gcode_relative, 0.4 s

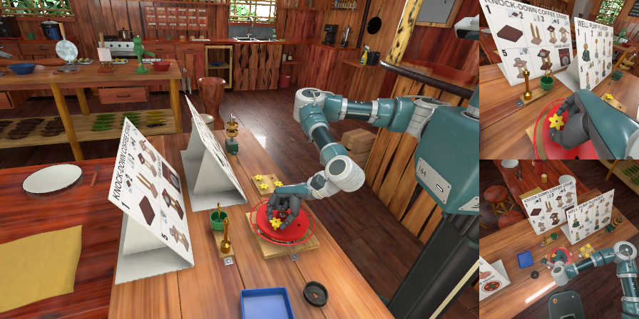R 494 65 89, 27 30 -91, 76 -65 2, 15, tips 16 26 124, 16 68 125, 6 45 62, -10 43 56, -22 42 51. Base. Camera 587 576 593, 3 -85 -52, -100 -6 4

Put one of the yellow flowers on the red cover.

G91 G1 X-0.5 Y0.9 Z-5.8 A0.0 B0.0 C0.0 S0.3
